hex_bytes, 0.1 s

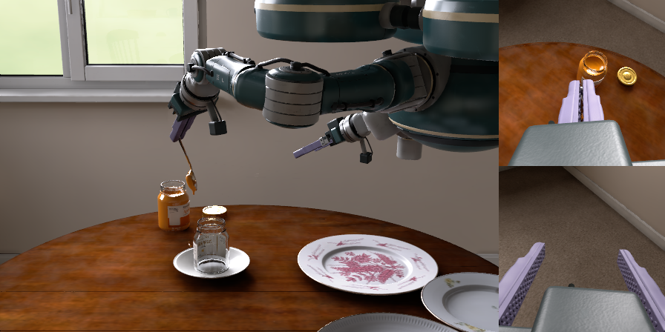R 159 455 1655, -66 51 55, 64 0 77, 80. L -142 309 1239, -34 69 64, 78 -18 60, 2. Camera 560, 0 29 96, 100 0 0

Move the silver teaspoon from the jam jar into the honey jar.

8008008008008008000007537D17457BC81F836FF6
